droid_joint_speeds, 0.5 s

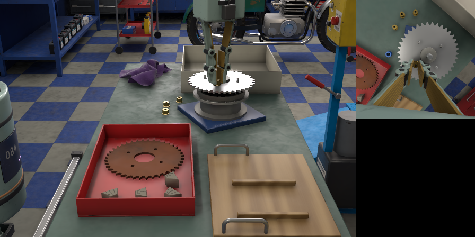R joints -14 33 114 0 34 77, 696 167 146, 0 -1 -100, 88 47 0, 16. Torso joints 158. Camera 635 -1069 561, -4 91 -41, 100 4 -1

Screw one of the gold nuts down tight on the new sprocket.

[0.00, 0.00, 0.00, 0.01, 0.00, 1.53, 0.95, 0.000]
